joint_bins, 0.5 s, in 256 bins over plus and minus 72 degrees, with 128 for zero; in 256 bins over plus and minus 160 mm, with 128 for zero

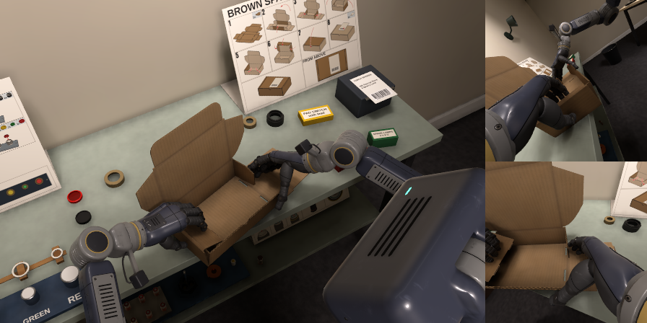R joints 56 54 -76 93 70 -55 39, 549 -118 837, -6 66 -75, 100 3 -6, 96, tips 14 -18 120, 21 112 120, 4 111 123, -12 106 121, -28 104 102. L joints 41 46 -50 78 96 -82 -66, 511 93 847, 6 -46 -88, -11 88 -47, 41, tips 16 -21 125, 21 -78 125, 4 -76 126, -12 -75 121, -27 -74 109. Torso joints 467. Base. Camera -47 258 1758, 57 -31 -76, -50 -87 -2

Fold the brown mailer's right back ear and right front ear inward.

129 126 128 129 126 129 130 255 128 128 128 128 128 128 128 128 128 128 128 128 128 128 128 128 128 128 128 128 128 128 102 128 128 128 128 128 128 128 128 128 128 128 128 128 128 128 128 128 128 128
